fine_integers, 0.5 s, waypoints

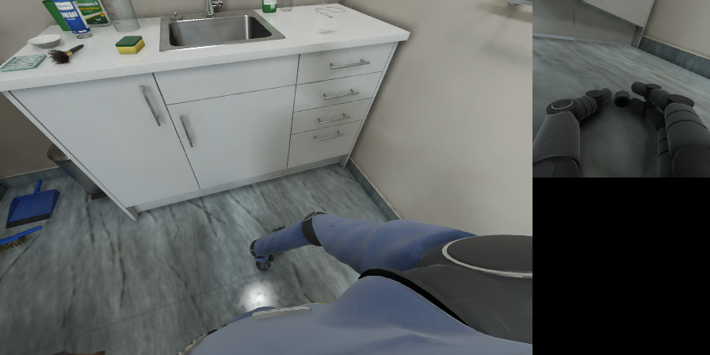R 620 -314 25, 61 -76 -23, -73 -65 20, 31, tips 0 -27 176, 15 26 178, -15 26 178. Base. Head -18 50. Camera 128 -26 1189, 61 -19 -77, -30 -95 0
61991,-31421,2500,19336,-6894,13859,3062,0,-2724,17642,1517,2573,17781,-1517,2603,17828,0,0,0,-3068,8674

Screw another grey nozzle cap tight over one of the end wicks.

61923,-31420,4360,20349,-7430,13021,3650,0,-3024,17642,1517,2873,17781,-1517,2903,17828,1,-2,0,-3090,8674
